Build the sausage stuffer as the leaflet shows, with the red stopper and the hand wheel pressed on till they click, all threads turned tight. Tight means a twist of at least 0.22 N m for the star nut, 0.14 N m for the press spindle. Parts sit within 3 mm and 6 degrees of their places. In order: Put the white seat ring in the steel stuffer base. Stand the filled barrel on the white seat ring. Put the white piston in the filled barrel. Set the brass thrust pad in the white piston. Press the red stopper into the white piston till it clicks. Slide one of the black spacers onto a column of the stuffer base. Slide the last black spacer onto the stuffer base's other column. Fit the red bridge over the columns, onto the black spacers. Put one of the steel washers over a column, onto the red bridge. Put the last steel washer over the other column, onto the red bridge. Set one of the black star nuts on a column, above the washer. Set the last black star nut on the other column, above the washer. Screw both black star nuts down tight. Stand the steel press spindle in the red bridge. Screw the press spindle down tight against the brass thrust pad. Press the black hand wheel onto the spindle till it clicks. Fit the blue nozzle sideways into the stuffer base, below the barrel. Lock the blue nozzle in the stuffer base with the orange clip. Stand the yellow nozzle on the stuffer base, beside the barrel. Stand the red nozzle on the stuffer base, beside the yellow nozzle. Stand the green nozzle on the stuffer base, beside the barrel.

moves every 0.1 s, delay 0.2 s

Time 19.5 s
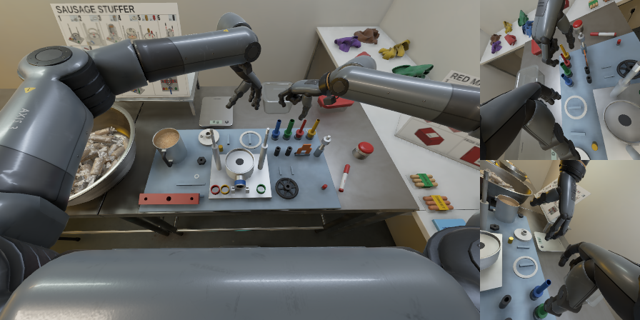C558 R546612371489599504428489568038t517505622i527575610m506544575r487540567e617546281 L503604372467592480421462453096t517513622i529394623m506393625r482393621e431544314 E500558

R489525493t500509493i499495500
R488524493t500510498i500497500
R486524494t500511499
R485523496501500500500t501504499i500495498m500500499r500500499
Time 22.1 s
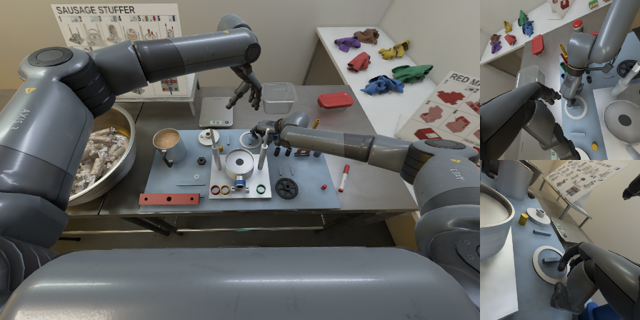C558 R522658373488599505427488568011t518527608i526565609m506544575r487541567e598576293 L503604372467592480421462453096t517513622i529394623m506393625r482393621e431544314 E500558

R499506500
R500504500t500501500i500498500
Rt500505500i500495500
hold
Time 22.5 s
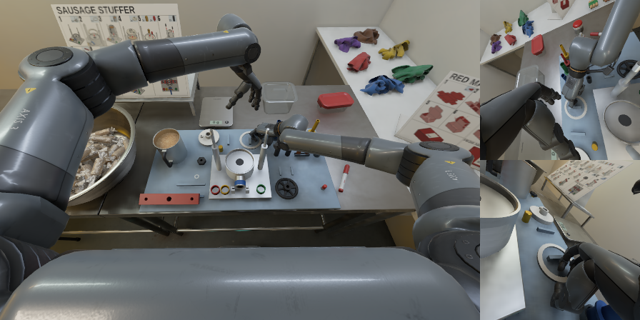C558 R522661373488599505427488567011t518527607i526565609m506544575r487541567e597577294 L503604373467592480421462453096t517513622i529394623m506393625r482393621e431544314 E500558

Ri500495500
Ri500495500
Ri500495500
R499502501t500503501i500495500
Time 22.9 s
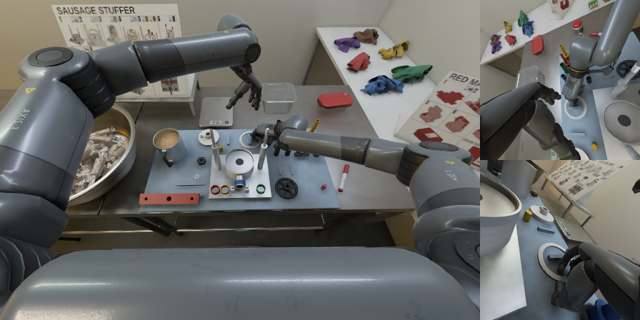C558 R522661373489599505427488567005t518530607i525559609m506544575r487541567e597577294 L503604373467592480421462453096t517513622i529394623m506393625r482393621e431544314 E500558

Ri500495500
Rt500504501i500495500
Rt500505500
Rt500505500i500499500
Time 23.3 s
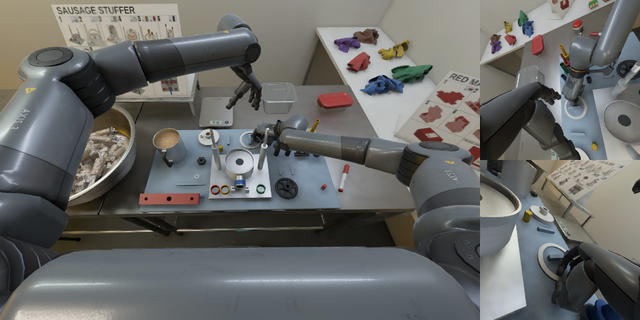C558 R522661373489599505427488567001t518531608i524553609m506544575r487541567e597577294 L503604373467592480421462453096t517513622i529394623m506393625r482393621e431544314 E500558

Rt500502499i500498498
Rt501504498i500496497m500500497r500500497
Rt500504498
Rt500505498i499495497m500500497r500500497
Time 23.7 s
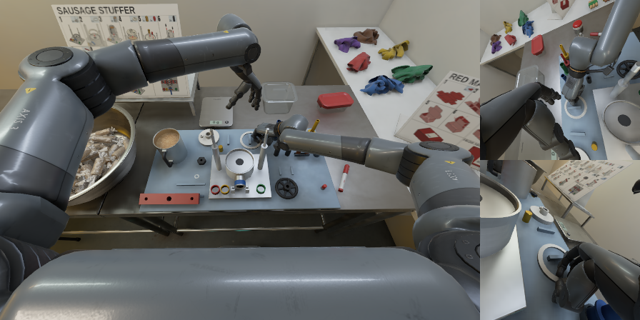C558 R522661373488599505427488567000t517532608i524552609m506544575r487541567e597577294 L503604373467592480421462453096t517513622i529394623m506393625r482393621e431544314 E500558

Rm500500497r500500497
Rm500500497r500500497
Ri500496498m500500497r500500497
hold
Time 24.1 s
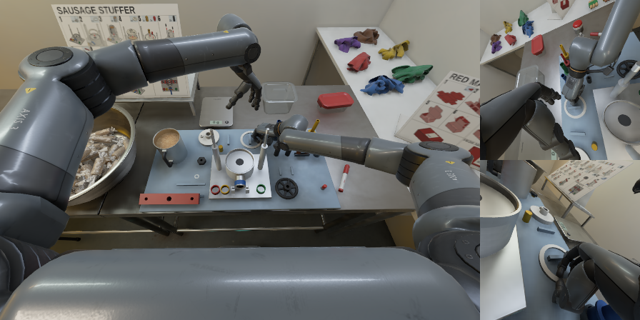C558 R522661373488599505427488567000t517532607i524552609m506544571r487541563e597577294 L503604373467592480421462453096t517513622i529394623m506393625r482393621e431544314 E500558

Rm500500497r500501497 Lr501516502
Lr504543493
Lr505562466
Lr503547448
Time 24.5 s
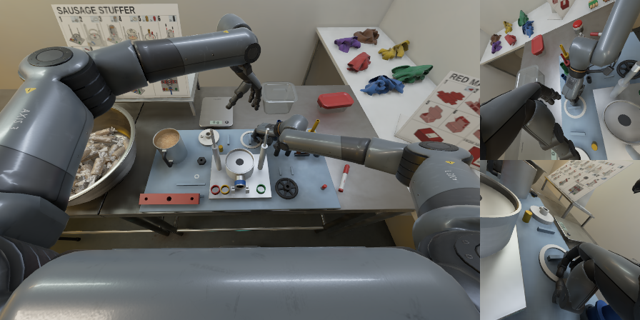C558 R522661373488599505427488567000t517532607i524551609m506544567r487541559e597577294 L503604373467592480421462453096t517513622i529394623m506393625r483403622e431544314 E500558

Lr501521456
hold
Lr500500493
Lt500499501i500501501m500502500
